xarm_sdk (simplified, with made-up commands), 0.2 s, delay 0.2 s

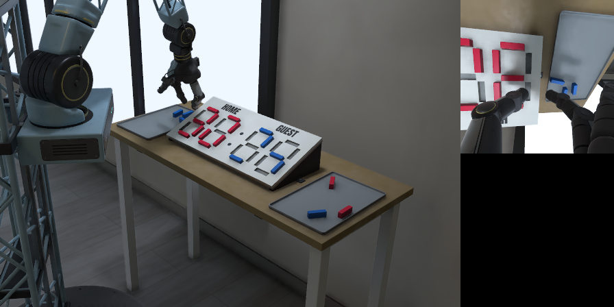R 417 492 132, 11 25 -96, -63 77 13, 33, tips 0 -29 176, 30 123 159, 0 27 178, -30 122 160. Base. Camera 331 -1405 822, 11 90 -43, 99 -12 1
arm.set_servo_cartesian([416.6, 491.7, 132.2, 172.3, 14.0, -142.7])
arm.set_gripper_position(182)
arm.move_thumb(0.0, -29.0, 175.7)
arm.move_index(30.3, 122.8, 158.8)
arm.move_middle(0.0, 26.8, 178.4)
arm.move_ring(-30.3, 121.7, 159.7)
base.move(0.0, 0.0, 0.0)

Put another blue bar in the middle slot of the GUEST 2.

arm.set_servo_cartesian([422.2, 585.4, 122.9, 172.5, 7.0, -140.3])
arm.set_gripper_position(184)
arm.move_thumb(0.0, -28.5, 175.6)
arm.move_index(30.3, 124.9, 156.8)
arm.move_middle(0.0, 27.5, 178.4)
arm.move_ring(-30.3, 125.8, 155.6)
base.move(-0.1, 0.0, 0.0)
